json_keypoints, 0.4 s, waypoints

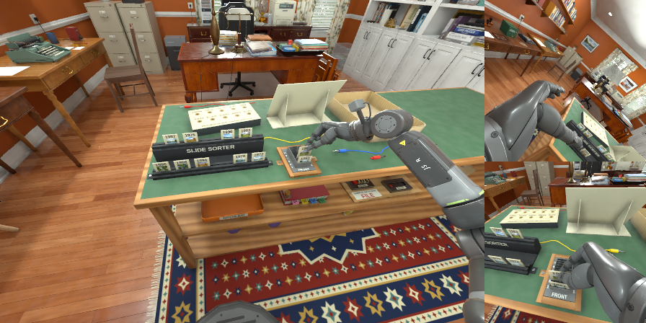R 546 -335 98, 5 60 -80, 99 -13 -4, 0, tips 16 40 124, 17 53 126, 6 45 63, -10 43 55, -22 42 50. L 325 369 336, 71 -67 -20, -69 -73 0, 96, tips 15 12 123, 21 -106 124, 4 -106 125, -13 -107 122, -28 -104 102. Base. Head -10 37. Camera 127 -16 482, 70 -14 -70, -18 -98 2
{"right": {"points": [539.9, -406.6, 193.9, 535.6, -333.7, 98.1, 555.5, -336.4, 97.3], "thumb": [15.6, 40.1, 124.5], "index": [17.0, 53.3, 126.0], "middle": [6.0, 45.4, 62.9], "ring": [-10.5, 43.3, 55.5], "little": [-22.2, 41.9, 50.5]}, "left": {"points": [239.7, 450.2, 360.7, 285.0, 327.3, 336.3, 364.8, 411.4, 336.0], "thumb": [15.0, 12.0, 123.1], "index": [21.1, -105.6, 124.2], "middle": [4.0, -106.2, 125.3], "ring": [-12.6, -106.9, 121.5], "little": [-28.2, -104.4, 102.2]}, "base": [0.0, 0.0, 0.000], "head": [-0.180, 0.654]}

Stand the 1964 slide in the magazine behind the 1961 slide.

{"right": {"points": [527.2, -406.0, 189.6, 529.7, -333.9, 93.2, 549.4, -337.5, 93.1], "thumb": [17.0, 49.2, 121.4], "index": [18.3, 43.5, 122.6], "middle": [6.0, 44.6, 63.6], "ring": [-10.2, 42.7, 55.7], "little": [-21.6, 41.4, 50.7]}, "left": {"points": [239.5, 450.2, 360.6, 284.8, 327.2, 336.4, 364.6, 411.4, 336.1]}}
